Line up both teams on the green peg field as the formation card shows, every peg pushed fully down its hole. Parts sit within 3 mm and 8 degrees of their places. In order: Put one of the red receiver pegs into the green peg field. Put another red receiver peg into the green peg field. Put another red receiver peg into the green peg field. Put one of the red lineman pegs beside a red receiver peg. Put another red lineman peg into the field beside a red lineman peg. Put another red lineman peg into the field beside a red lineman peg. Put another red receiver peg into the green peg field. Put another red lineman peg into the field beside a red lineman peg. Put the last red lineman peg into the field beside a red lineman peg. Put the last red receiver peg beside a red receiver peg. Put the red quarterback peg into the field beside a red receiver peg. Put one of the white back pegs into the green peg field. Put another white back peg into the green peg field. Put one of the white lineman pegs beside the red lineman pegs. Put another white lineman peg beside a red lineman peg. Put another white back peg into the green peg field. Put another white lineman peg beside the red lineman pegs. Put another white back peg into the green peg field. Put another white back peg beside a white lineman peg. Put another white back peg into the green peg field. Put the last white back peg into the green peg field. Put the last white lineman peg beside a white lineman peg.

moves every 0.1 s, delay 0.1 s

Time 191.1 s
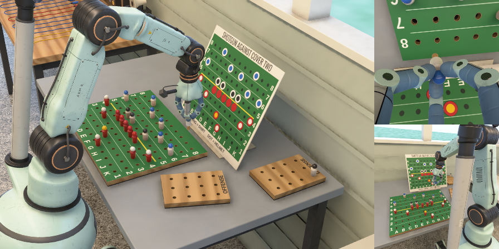C533 R496739634500600506518494598009t500490644i512507645m488506645e438635581

R490501517
hold
hold
hold
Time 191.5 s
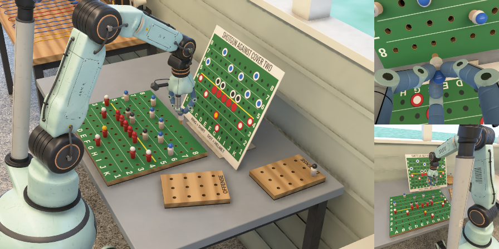C533 R494739639501600506522494597009t500490644i512507645m488506645e438635582

R500515499502500500500
R500530498504501499500
R500533498504501499500t500519489i470485476m531487477
R500528499502500499500
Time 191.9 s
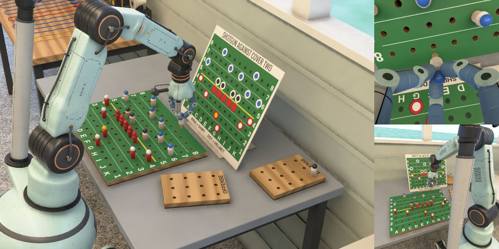C533 R494747638502599510523490597009t500490645i512507645m488506645e441637584

R500528500
R500528500
R500519500
Rt500520487i472484479m528484478
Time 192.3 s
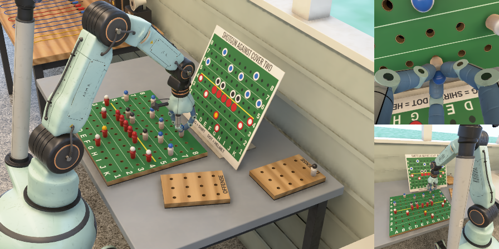C533 R494757638503599511523488597008t500491644i512507645m488507645e444639587

Rt500520487i471483478m529483477
hold
Rt500516490i476486484m524487483
R500505500t500506497i491495496m509495496
R500501500t500499500i501500500m499500500
